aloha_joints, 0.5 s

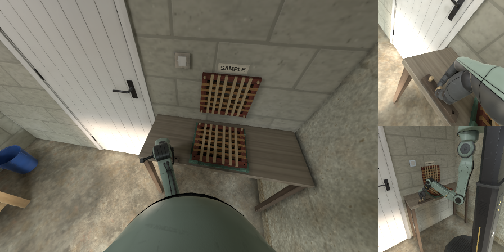R joints -20 1 120 -4 -83 5, 534 170 42, 1 1 -100, 97 24 1, 0, tips 18 43 148, 22 69 150, 8 53 85, -14 49 75. Torso joints 619. Base. Head 1 49. Camera 108 2 796, 65 1 -76, 2 -100 0
[-0.345, 0.016, 2.095, -0.064, -1.454, 0.094, 0.00, 0.018, 0.043, 0.148, 0.022, 0.069, 0.150, 0.008, 0.053, 0.085, -0.014, 0.049, 0.075, 0.619, 0.000, 0.000, 0.000, 0.022, 0.856]

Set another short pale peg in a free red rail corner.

[-0.296, 0.054, 2.213, -0.044, -1.604, 0.060, 0.00, 0.020, 0.056, 0.144, 0.023, 0.056, 0.145, 0.008, 0.053, 0.077, -0.014, 0.050, 0.069, 0.619, 0.000, 0.000, 0.000, 0.022, 0.859]
